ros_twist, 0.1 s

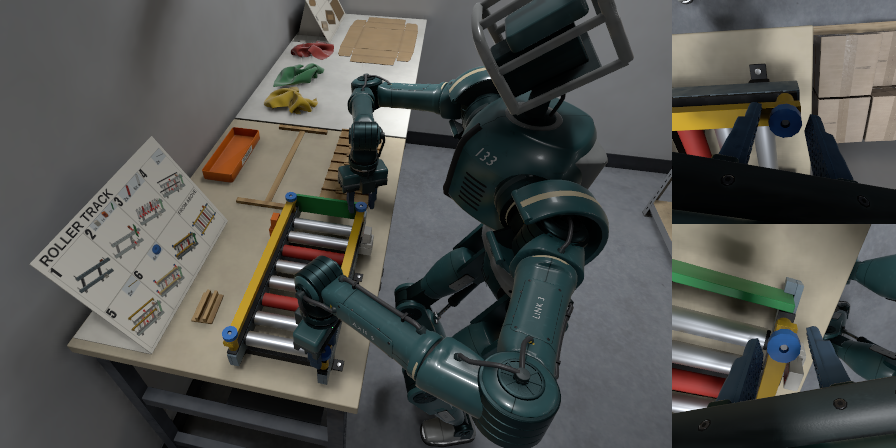R 335 -96 119, 0 -1 -100, -96 -28 0, 43. L 425 307 119, 0 1 -100, 48 88 0, 44. Base. Camera 402 707 843, 0 -71 -70, -100 0 0

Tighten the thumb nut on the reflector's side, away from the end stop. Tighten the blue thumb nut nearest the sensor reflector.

right_twist: {linear: {x: -0.005, y: 0.005, z: 0.102}, angular: {x: 0.05, y: 0.00, z: 0.08}}
right_gripper: {position: 0.043}
left_twist: {linear: {x: -0.005, y: 0.000, z: 0.102}, angular: {x: 0.01, y: 0.00, z: 0.11}}
left_gripper: {position: 0.044}
cmd_vel: {linear: {x: 0.000, y: 0.000}, angular: {z: 0.00}}
